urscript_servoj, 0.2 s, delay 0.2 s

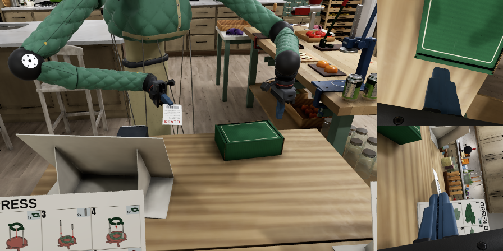R joints 36 57 -103 132 -55 -91 17, 487 -223 945, 99 -7 -16, 16 0 99, 0. L joints 56 25 -68 85 59 -92 -64, 826 60 939, -1 0 -100, -89 46 1, 0. Torso joints 875. Base. Camera 1410 -792 1449, -71 51 -49, 59 81 -2
servoj([0.6299, 0.9942, -1.7968, 2.3096, -0.9543, -1.5857, 0.2917]) # right
rq_move(254) # right
servoj([0.9727, 0.4427, -1.1898, 1.4906, 1.0271, -1.6129, -1.1131]) # left
rq_move(255) # left
set_torso([0.875])
set_base([0.000, 0.000, 0.0000])

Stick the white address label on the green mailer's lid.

servoj([0.7157, 0.8288, -1.7201, 2.2311, -0.7642, -1.5407, 0.1925]) # right
servoj([0.9724, 0.4423, -1.1902, 1.4910, 1.0266, -1.6131, -1.1120]) # left
